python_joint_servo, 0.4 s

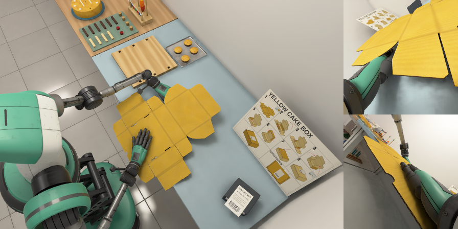R joints -1 23 -37 106 40 -7 -39, 420 32 699, 54 38 -75, 45 62 64, 30, tips 56 104 74, 27 143 97, 4 153 102, -18 145 97, -40 123 85. L joints 55 15 -7 38 68 -67 -80, 667 200 724, 13 -25 -96, -51 81 -28, 30, tips 55 -104 74, 27 -143 96, 5 -155 100, -18 -145 98, -39 -121 88. Torso joints 209. Base. Camera 330 -482 1965, 22 43 -88, 88 -47 -1
right.servo_j([-0.023, 0.409, -0.649, 1.857, 0.699, -0.119, -0.682])
right.gripper.move(0.030)
right.move_thumb(0.056, 0.104, 0.074)
right.move_index(0.027, 0.143, 0.097)
right.move_middle(0.004, 0.153, 0.102)
right.move_ring(-0.018, 0.145, 0.097)
right.move_little(-0.040, 0.123, 0.085)
left.servo_j([0.966, 0.256, -0.122, 0.657, 1.190, -1.177, -1.391])
left.gripper.move(0.030)
left.move_thumb(0.055, -0.104, 0.074)
left.move_index(0.027, -0.143, 0.096)
left.move_middle(0.005, -0.155, 0.100)
left.move_ring(-0.018, -0.145, 0.098)
left.move_little(-0.039, -0.121, 0.088)
torso.move(0.209)
base.move(0.000, 0.000, 0.000)

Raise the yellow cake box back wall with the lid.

right.servo_j([-0.099, 0.269, -0.494, 1.971, 0.577, -0.512, -0.578])
right.move_thumb(0.055, 0.104, 0.075)
right.move_index(0.027, 0.144, 0.096)
right.move_ring(-0.017, 0.145, 0.097)
right.move_little(-0.040, 0.124, 0.084)
left.servo_j([1.011, 0.257, -0.150, 0.643, 1.153, -1.186, -1.346])
left.move_middle(0.005, -0.153, 0.102)
left.move_ring(-0.018, -0.144, 0.098)
left.move_little(-0.040, -0.123, 0.085)
